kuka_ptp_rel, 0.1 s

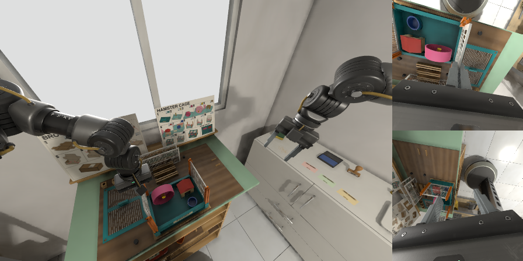R joints 124 57 -113 115 -72 28 16, 461 -325 1247, 0 31 -95, -71 -68 -22, 70. L joints 106 28 -117 129 -67 0 33, 409 198 1100, 0 1 -100, -42 91 1, 3. Torso joints 912. Base. Camera 136 -5 1619, 78 -4 -63, -6 -100 0

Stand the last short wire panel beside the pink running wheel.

R: PTP_REL {A1 0.12, A2 -0.02, A3 0.02, A4 -0.10, A5 -0.11, A6 0.15, A7 -0.07}
L: PTP_REL {A1 -1.64, A2 -0.30, A3 -0.60, A4 -0.98, A5 0.44, A6 -1.55, A7 -0.72}
L: GRIP(0.5)
SET_torso({t1 -1.2})
